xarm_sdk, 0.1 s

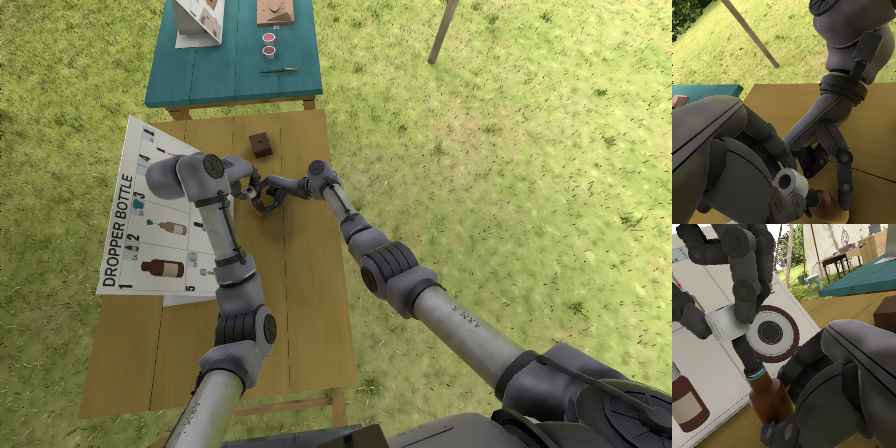R 606 107 39, -27 83 -49, 91 38 14, 25, tips 15 24 125, 22 66 126, 5 63 125, -12 43 56, -28 40 51. L 600 110 136, 0 0 -100, -68 74 0, 20, tips 15 -28 124, 22 -64 125, 5 -63 125, -12 -41 60, -27 -38 54. Base. Camera 214 -16 747, 35 -10 -93, -28 -96 0
right.set_servo_cartesian([605.7, 106.6, 39.0, 164.5, -59.2, 126.1])
right.set_gripper_position(224)
right.move_thumb(14.6, 24.3, 124.5)
right.move_index(22.1, 65.6, 125.7)
right.move_middle(5.0, 63.5, 125.2)
right.move_ring(-11.8, 43.1, 55.9)
right.move_little(-27.7, 39.8, 50.6)
left.set_servo_cartesian([600.1, 110.3, 135.5, -180.0, -0.1, -137.5])
left.set_gripper_position(177)
left.move_thumb(15.3, -28.5, 124.2)
left.move_index(21.9, -63.6, 125.4)
left.move_middle(5.0, -63.3, 125.3)
left.move_ring(-11.5, -41.1, 59.7)
left.move_little(-27.3, -38.5, 54.5)
base.move(0.0, 0.0, 0.0)

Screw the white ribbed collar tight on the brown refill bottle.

right.set_servo_cartesian([603.9, 106.0, 35.9, 164.3, -58.9, 126.3])
right.set_gripper_position(90)
right.move_thumb(15.1, 54.3, 114.6)
right.move_index(20.1, 43.7, 117.0)
right.move_middle(5.0, 53.5, 121.2)
right.move_ring(-11.7, 42.9, 55.8)
right.move_little(-27.4, 39.7, 50.9)
left.set_servo_cartesian([599.8, 110.4, 120.7, -179.6, 0.2, -137.6])
left.set_gripper_position(45)
left.move_thumb(16.1, -34.9, 122.6)
left.move_index(21.9, -60.4, 124.6)
left.move_middle(5.0, -60.4, 124.4)
left.move_ring(-11.4, -41.2, 59.6)
left.move_little(-27.1, -38.5, 54.4)
base.move(-0.1, -0.1, 0.0)
